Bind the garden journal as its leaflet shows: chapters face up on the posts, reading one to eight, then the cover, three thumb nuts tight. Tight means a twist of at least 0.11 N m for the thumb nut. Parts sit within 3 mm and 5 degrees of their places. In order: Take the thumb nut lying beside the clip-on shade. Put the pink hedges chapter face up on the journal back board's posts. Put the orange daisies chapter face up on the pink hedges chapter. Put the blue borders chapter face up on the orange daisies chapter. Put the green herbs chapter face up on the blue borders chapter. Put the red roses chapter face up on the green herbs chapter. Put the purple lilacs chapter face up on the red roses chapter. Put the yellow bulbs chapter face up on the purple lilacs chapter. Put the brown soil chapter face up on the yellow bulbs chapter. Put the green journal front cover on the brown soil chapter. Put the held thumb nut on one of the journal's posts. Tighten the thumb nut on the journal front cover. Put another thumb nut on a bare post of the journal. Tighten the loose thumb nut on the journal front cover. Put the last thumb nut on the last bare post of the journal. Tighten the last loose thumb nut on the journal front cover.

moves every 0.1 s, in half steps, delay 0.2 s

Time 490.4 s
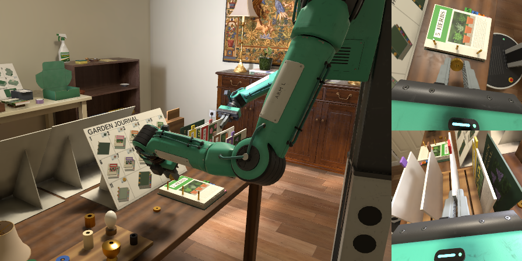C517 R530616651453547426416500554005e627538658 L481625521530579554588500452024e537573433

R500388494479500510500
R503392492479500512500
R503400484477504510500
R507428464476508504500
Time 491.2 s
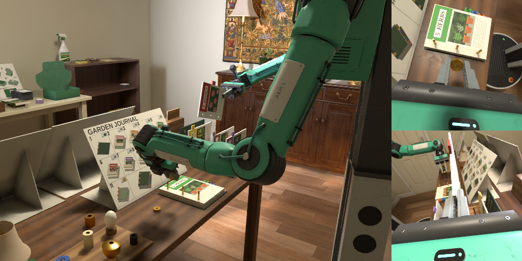C517 R531577644444519419419507558005e640520663 L481625521530579554588500452024e537573433

R519498415473520490500e540510479
R516498417473520490500e540516475
R516498419471520490500e543526467
R518500417471522490500e545534457
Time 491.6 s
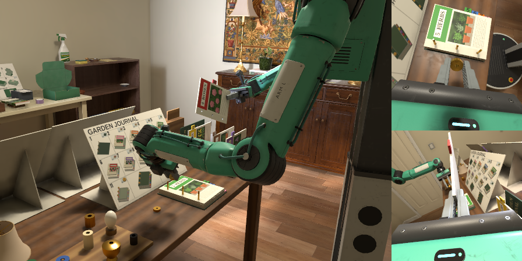C517 R534576629434508425428523566005e649521659 L481625521530579554588500452024e537573433

R518500417471522490500
R516502419473520490500
R514504421473520490500
R508516424471520490500
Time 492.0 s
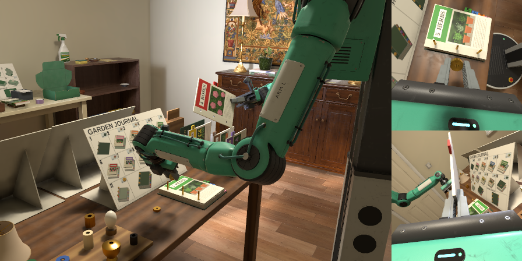C517 R538576610421498438445546569005e659528650 L481624521530579554588500452024e537573433

R501526430471520492500
R493536435473520492500
R489544435473522490500
R489546437473520488500
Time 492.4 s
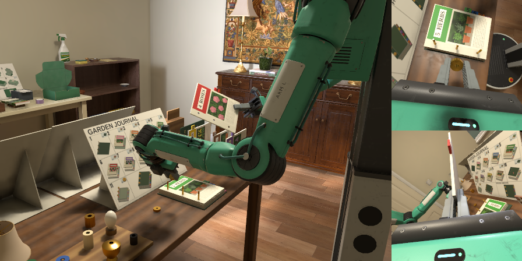C517 R539580594412493453460564565005e668540634 L481625521530579554588500452024e537573433

R489546437473520490500e505556404
R489546437473522490500
R489548437471522490500
R489548439471520490500
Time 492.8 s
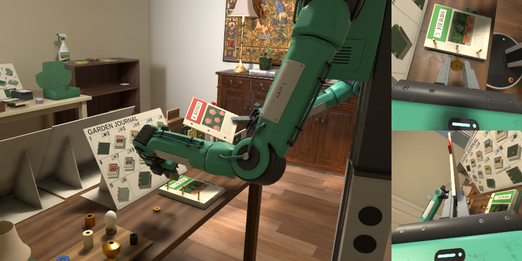C517 R536589582406492467473578557005e670554613 L481625521530579554588500452024e537573433

R489550441473520490500
R486558445473520490500
R484568449473520490500
R477578458475518490500
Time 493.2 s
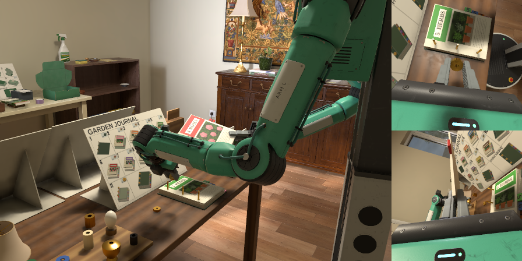C517 R533600569401494484488590541005e670563588 L481625521530579554588500452024e537573433

R475588464477518490500e448530426
R473590466479516490500
R475582466483514493500
R480562472488510495500
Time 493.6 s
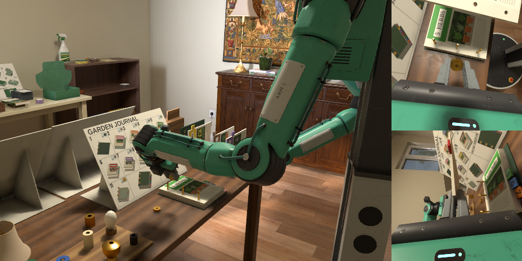C517 R528619557400501502502598521005e661569567 L481625521530579554588500452024e537573433

R488538479492504497500
R495516490
R500504498500500500500
hold
